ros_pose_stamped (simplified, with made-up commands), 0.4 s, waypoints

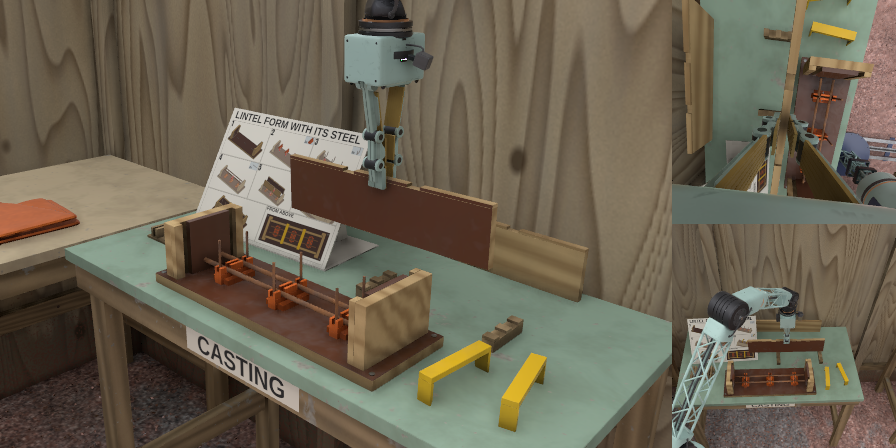R 691 -529 1109, 1 -2 -100, -100 2 -1, 14. Base. Camera -268 -1282 1462, 70 63 -35, 67 -74 2
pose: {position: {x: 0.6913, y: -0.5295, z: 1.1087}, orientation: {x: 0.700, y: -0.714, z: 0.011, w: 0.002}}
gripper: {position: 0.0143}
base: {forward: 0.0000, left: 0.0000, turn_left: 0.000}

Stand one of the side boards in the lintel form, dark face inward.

pose: {position: {x: 0.6222, y: -0.4402, z: 1.1226}, orientation: {x: 0.706, y: -0.708, z: -0.002, w: 0.001}}
gripper: {position: 0.0071}
base: {forward: 0.0001, left: 0.0000, turn_left: 0.000}
